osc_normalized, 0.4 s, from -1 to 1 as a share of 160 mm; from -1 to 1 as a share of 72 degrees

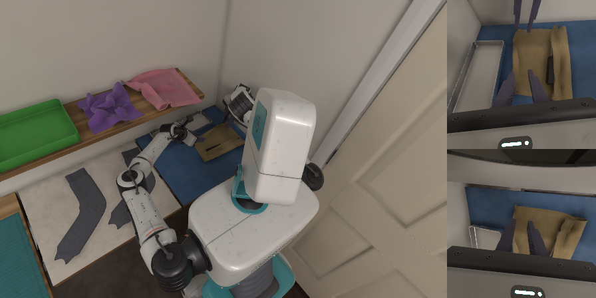R 595 -364 45, 24 3 -97, -97 3 -24, 28. L 581 -191 44, 15 -70 -70, -98 -21 0, 32. Base. Camera -114 309 1020, 45 -44 -77, -58 -80 12

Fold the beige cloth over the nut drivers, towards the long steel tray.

[-0.444, -0.068, 0.031, -0.023, 0.133, -0.007, 0.44, -0.392, 0.074, 0.044, 0.039, 0.004, -0.132, 0.44, 0.000, 0.000, 0.000]
